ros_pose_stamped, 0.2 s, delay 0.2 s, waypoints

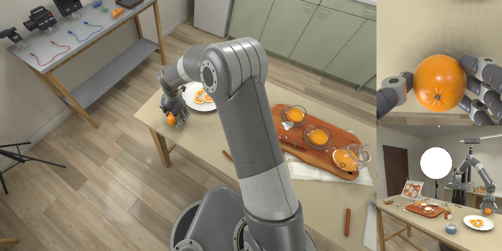R 412 489 46, 0 1 -100, -13 -99 -1, 66, tips 0 -45 175, 30 33 177, 0 45 178, -30 36 178. Base. Head 28 60. Camera -1 189 828, 45 24 -86, 47 -88 0
pose: {position: {x: 0.4119, y: 0.4889, z: 0.0463}, orientation: {x: -0.998, y: 0.063, z: 0.003, w: 0.003}}
gripper: {position: 0.0659}
thumb: {thumb_x: 0.0000, thumb_y: -0.0446, thumb_z: 0.1755}
index: {index_x: 0.0303, index_y: 0.0335, index_z: 0.1771}
middle: {middle_x: 0.0000, middle_y: 0.0446, middle_z: 0.1780}
ring: {ring_x: -0.0303, ring_y: 0.0358, ring_z: 0.1777}
base: {forward: 0.0000, left: 0.0000, turn_left: 0.000}
head: {pan: 0.486, tilt: 1.041}

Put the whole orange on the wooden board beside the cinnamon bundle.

pose: {position: {x: 0.4125, y: 0.4883, z: 0.0590}, orientation: {x: -0.998, y: 0.063, z: 0.003, w: 0.004}}
gripper: {position: 0.0510}
thumb: {thumb_x: 0.0000, thumb_y: -0.0362, thumb_z: 0.1740}
index: {index_x: 0.0303, index_y: 0.0343, index_z: 0.1769}
middle: {middle_x: 0.0000, middle_y: 0.0347, middle_z: 0.1769}
ring: {ring_x: -0.0303, ring_y: 0.0310, ring_z: 0.1769}
base: {forward: 0.0000, left: 0.0000, turn_left: 0.001}
head: {pan: 0.483, tilt: 1.040}
